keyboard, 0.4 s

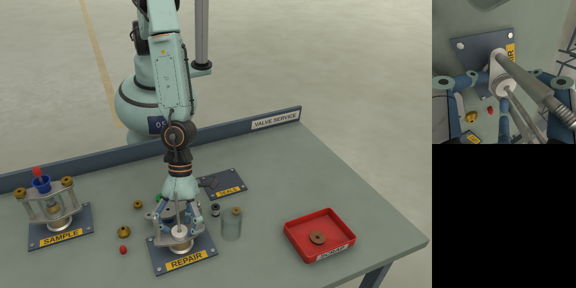R -90 695 538, 0 90 -45, -28 -43 -86, 59, tips 0 -37 139, 32 19 139, -32 19 139. Base. Camera 1566, 0 61 79, 100 0 0

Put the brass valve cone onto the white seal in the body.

> a1 r48
